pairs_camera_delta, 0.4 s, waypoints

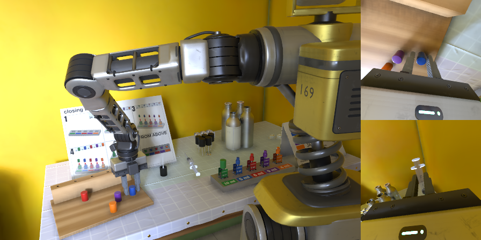R 546 -146 1149, -11 -29 95, 99 -7 9, 15. L -166 236 941, 5 95 32, 86 -20 47, 30. Base. Camera 1293, -4 -95 -31

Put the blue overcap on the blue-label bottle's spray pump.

R: position x=+0 y=+0 z=+0 grip=-15 | L: position x=+0 y=+0 z=+0 rotation rx=+0.0 ry=+0.0 rz=+0.0 grip=-13 | base forward=+0 left=+0 turn_left=+0.0
